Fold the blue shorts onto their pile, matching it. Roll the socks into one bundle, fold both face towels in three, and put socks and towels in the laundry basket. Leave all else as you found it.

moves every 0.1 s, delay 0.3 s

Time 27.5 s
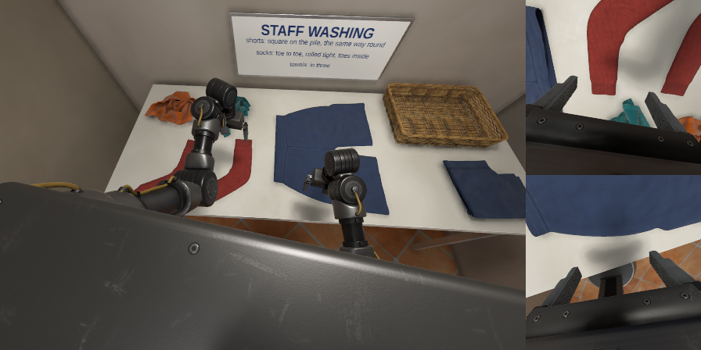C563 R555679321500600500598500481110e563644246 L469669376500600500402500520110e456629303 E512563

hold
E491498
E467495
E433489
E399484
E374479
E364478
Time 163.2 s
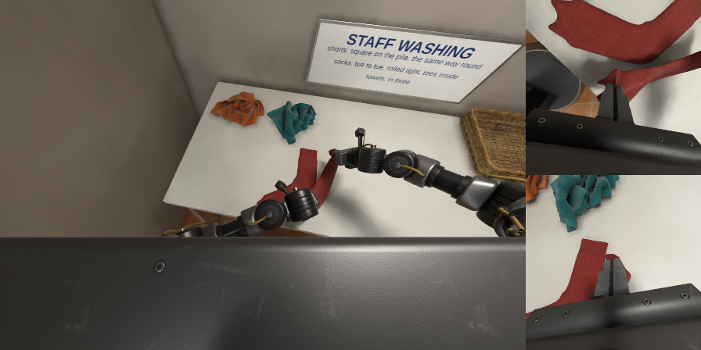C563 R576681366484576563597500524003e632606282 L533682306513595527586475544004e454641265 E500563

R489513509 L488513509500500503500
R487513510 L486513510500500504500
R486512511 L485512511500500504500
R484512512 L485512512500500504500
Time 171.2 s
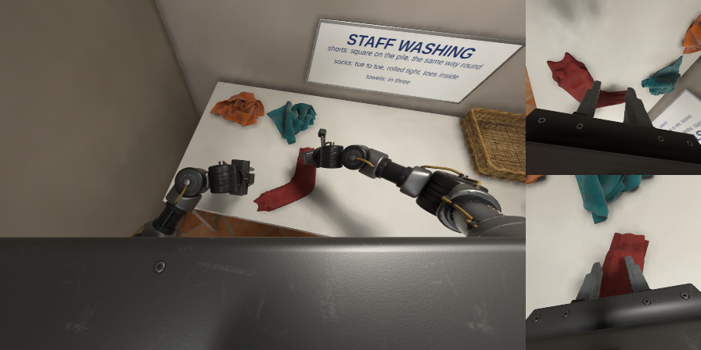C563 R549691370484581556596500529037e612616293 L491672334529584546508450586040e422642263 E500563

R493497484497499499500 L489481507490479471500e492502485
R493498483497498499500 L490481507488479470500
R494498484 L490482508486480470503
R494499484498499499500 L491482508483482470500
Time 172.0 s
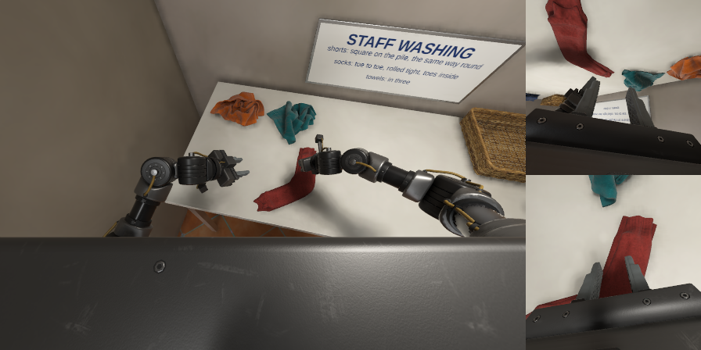C563 R545690359483585550595500532037e613617291 L484660339560567544445494583043e412640261 E500563

R489501485497498499500 L490482506474487473500e480490509
R488502485497498499500 L489483506472489473500e478489510
R485502485497498499500 L490483505471491474500e483490510
R484502485497498499500 L490483506470492476500e482488512
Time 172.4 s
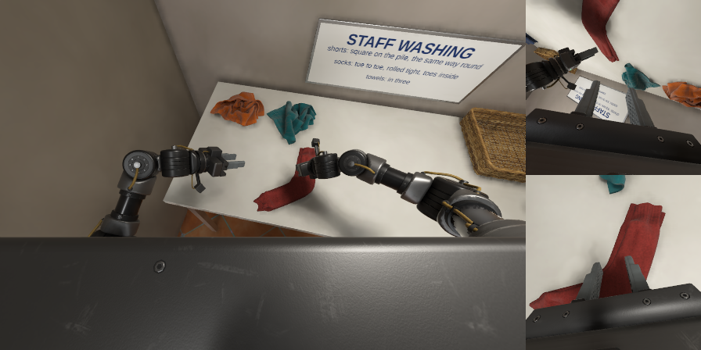C563 R542690353483587547594500534037e612618290 L480653341575554538437542565043e405637263 E500563

R483503484497498499500 L490483505469493477500e485488513
R482504484497498499500 L490483505469494479500e482486514
R481504484497498499500 L489484505469496480500e483485514
R479504484497498499500 L489484506469497481500e482483516
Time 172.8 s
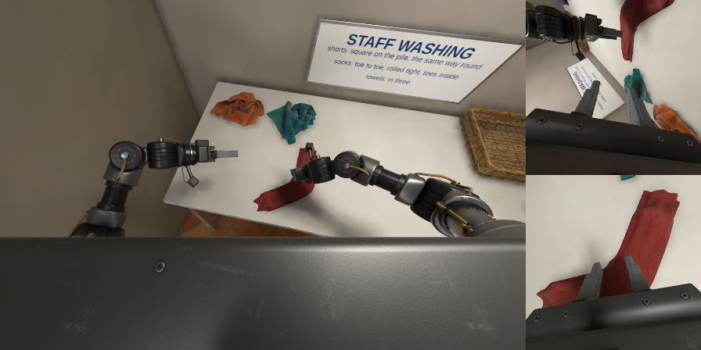C563 R536691347483589543593500536037e608620290 L476647343587540529452581534043e398633267 E500563

R478505484 L489485505469498482500e486485516
R477505484497498499500 L489484505469500484500e487485516
R477505484497498498500 L489484505470501485500e491486517
R476506485497498498500 L489485505471502487500e490484517
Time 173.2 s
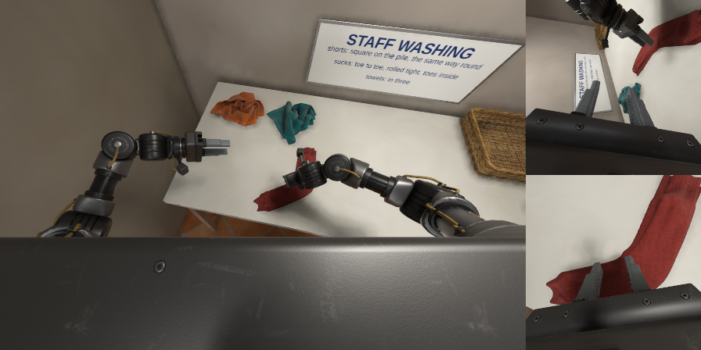C563 R528693341483590539592500539037e603623290 L472641345595526519475597494043e392627273 E500563

R475507484497499499500 L489486505472502488500e491483517
R474507484497499499500 L489487506474502489500e491483517
R473507483497498499500 L489487506475503490500e493484517
R473508483498498499500 L488487506476504491500e496485518
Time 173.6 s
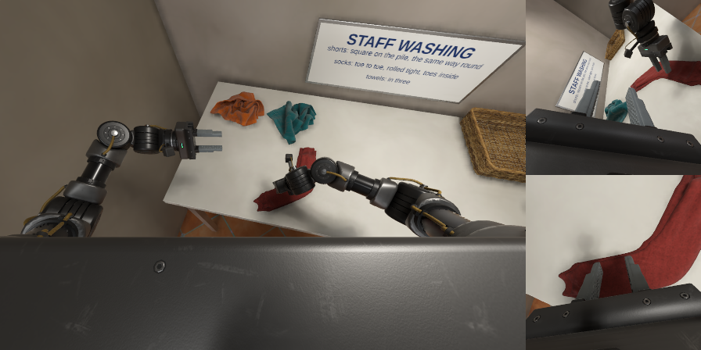C563 R519695335484592535591500541037e594627290 L467635347599513510492590457043e388621279 E500563

R473508484498498499500 L488487506478504492500e497484518
R478506488498498499500 L492490504483503494500e497487513
R488503493 L496495502
hold
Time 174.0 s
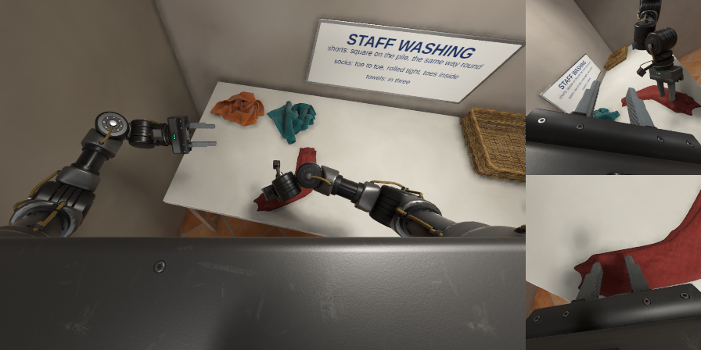C563 R509698328485594532590500543037e585630290 L463630349600502503500572431043e386615286 E500563

hold
hold
hold
hold
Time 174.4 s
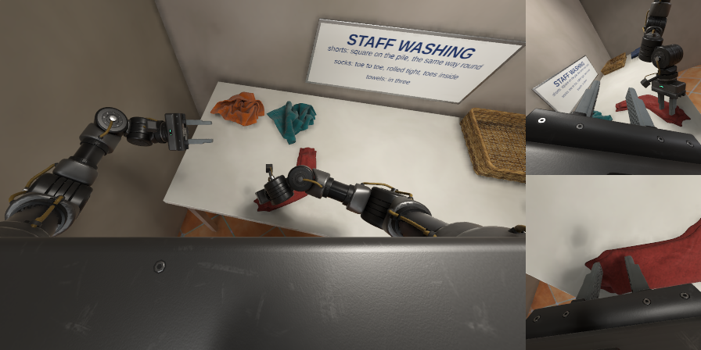C563 R506699326485594531590500544037e582631289 L462628350600500501501567426043e385613288 E500563

R500503499
R501507498
R502511496
R502513496
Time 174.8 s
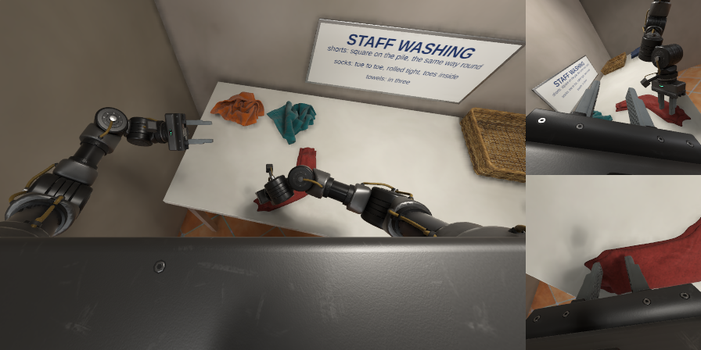C563 R506699326485594531590500544037e582631289 L462629350600500501501567426043e385613288 E500563

R501513496
R500510497
R500506498
hold
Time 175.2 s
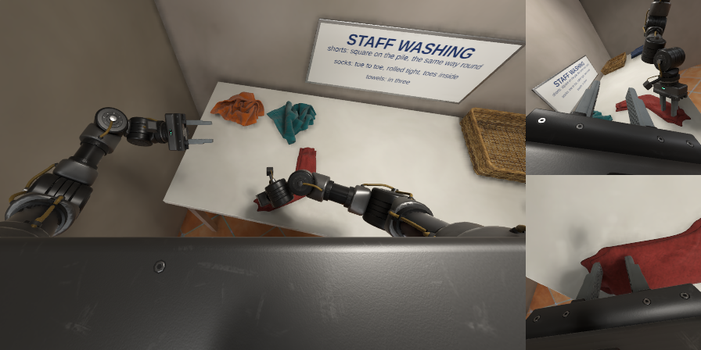C563 R506704325485594531590500544037e583631289 L462629350600500501501567426043e385613288 E500563

hold
R500499500500500500497
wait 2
R500500499500500500508
hold
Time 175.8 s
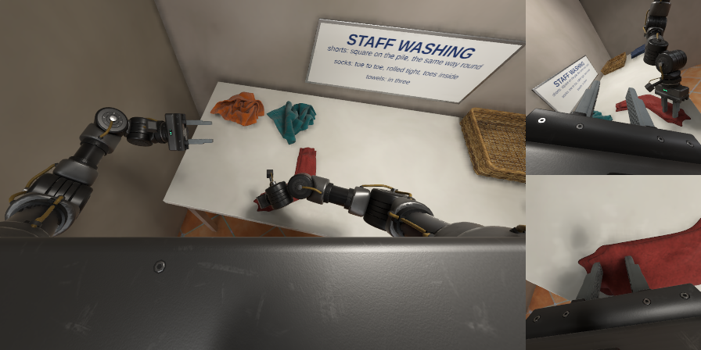C563 R507705324485594531590500544037e583631289 L462629350600500501501567426043e385613288 E500563

hold
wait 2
R500500501
R500501501
R500502501
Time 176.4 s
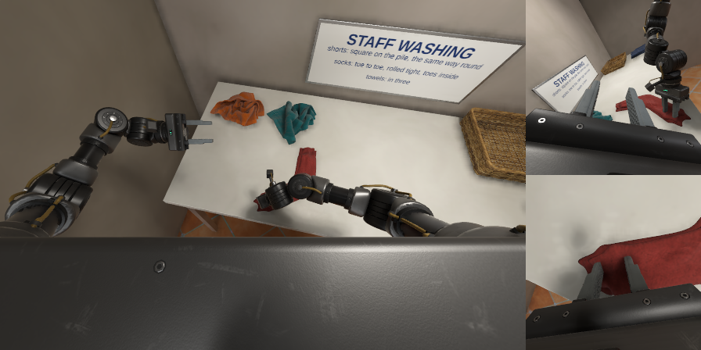C563 R507705324485594531590500544035e583631289 L462629350600500501501567426043e385613288 E500563

R499503501
R499503501
R500503501
R500503501
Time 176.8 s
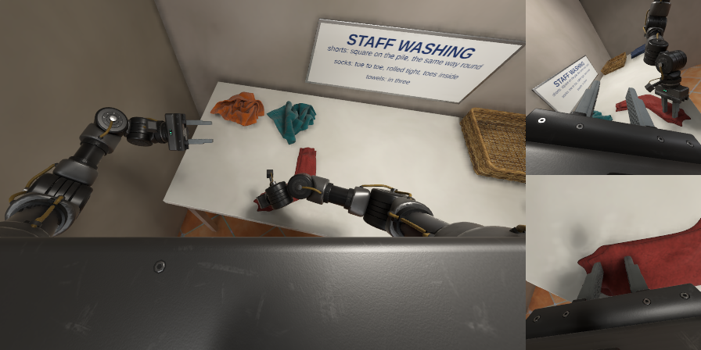C563 R506706325485594531590500544035e583631289 L462629350600500501501567426043e385613288 E500563

R500503501
R500503500
hold
R500503500500500500495
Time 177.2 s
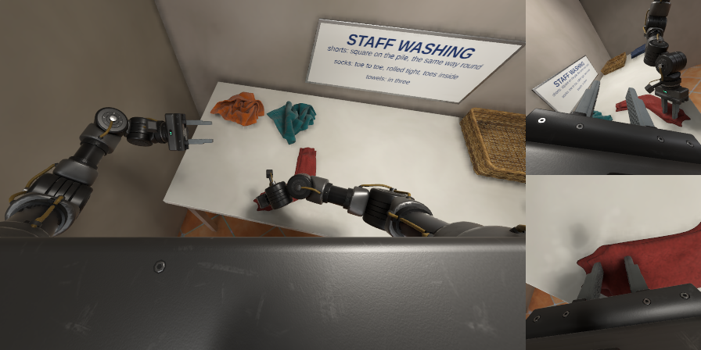C563 R506707325485594531590500544035e582631290 L462629350600500501501567426043e385613288 E500563

hold
hold
hold
R501503500
hold
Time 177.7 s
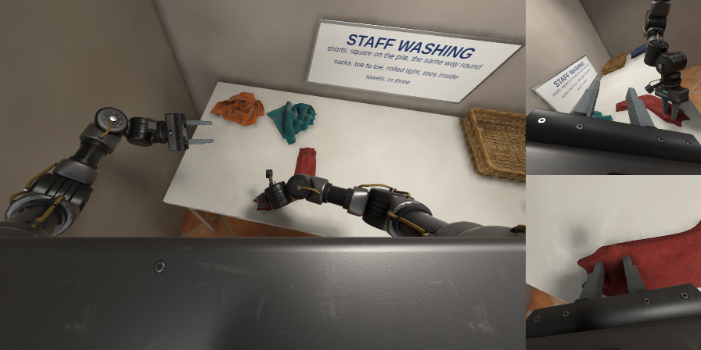C563 R506707325485594531590499544031e582631290 L462629350600500501501567426043e385613288 E500563

R501503500499500500495
hold
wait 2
R501503500500500500495
hold
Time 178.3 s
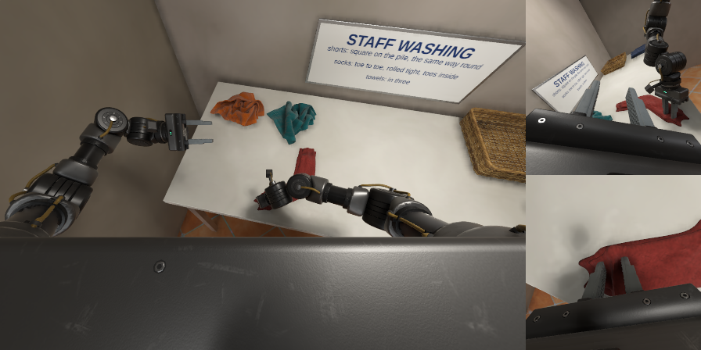C563 R506707325485594530590500544026e582631289 L462629350600500501501567426043e385613288 E500563

hold
hold
R501503500500500500496
hold
